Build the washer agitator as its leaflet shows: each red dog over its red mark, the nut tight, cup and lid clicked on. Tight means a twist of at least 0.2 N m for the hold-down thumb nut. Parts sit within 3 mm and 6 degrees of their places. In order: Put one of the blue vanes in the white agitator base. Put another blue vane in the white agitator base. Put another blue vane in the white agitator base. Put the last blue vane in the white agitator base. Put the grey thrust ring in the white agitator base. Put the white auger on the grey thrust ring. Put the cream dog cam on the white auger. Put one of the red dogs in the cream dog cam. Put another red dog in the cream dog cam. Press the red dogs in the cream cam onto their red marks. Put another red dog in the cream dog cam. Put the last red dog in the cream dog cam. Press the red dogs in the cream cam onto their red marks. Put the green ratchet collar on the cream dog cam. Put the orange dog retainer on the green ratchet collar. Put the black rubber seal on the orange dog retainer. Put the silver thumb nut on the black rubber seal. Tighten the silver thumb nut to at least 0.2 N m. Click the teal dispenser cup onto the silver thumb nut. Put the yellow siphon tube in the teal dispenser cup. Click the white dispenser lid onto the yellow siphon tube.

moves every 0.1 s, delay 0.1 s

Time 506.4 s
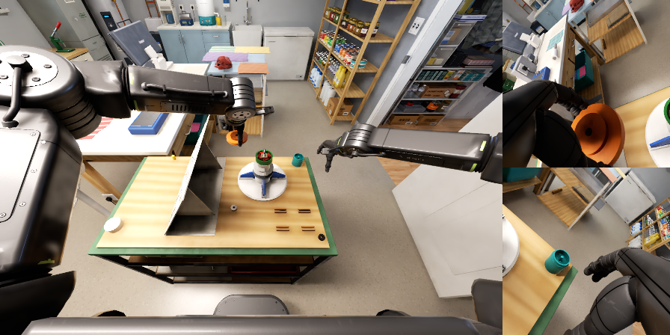C548 R569615360500600500499500600080t513493604i520585605m505586605r492534555l482533550e613543281 L493591364499600501534501406066t511498604i520420605m506419605r492466550l482466545e437530307 E500549

L552539522t502494501
L545539519
L535537515e546539503
L521527509e529531501
Le514519500
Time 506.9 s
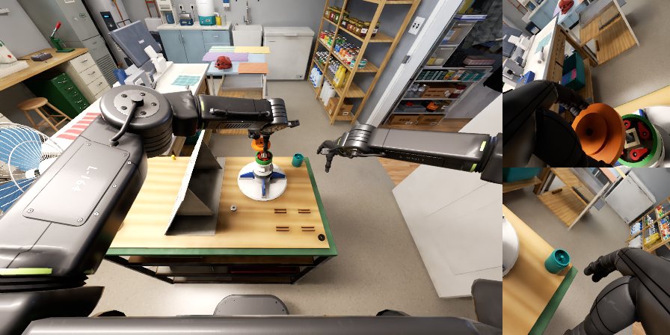C548 R569616360500600500499500600080t513493604i520585605m505586605r492534555l482533550e613543281 L512608373500600501534501406066t513498605i520420605m506419605r492466550l482466545e457545310 E500549

hold
hold
L499500499501500500500
hold
L499499499
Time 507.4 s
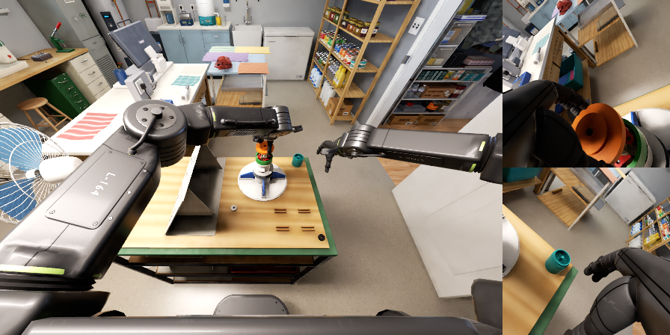C548 R569616360500600500499500600080t513493604i520585605m505586605r492534555l482533550e613543281 L513609373500600502534502406066t513498605i520420605m506419605r492466550l482466545e459547310 E500549

L499500499
L498501499499500500500e503508501
L498504499e503511501
L498506499499500500500e503513501
L499509499e502515501
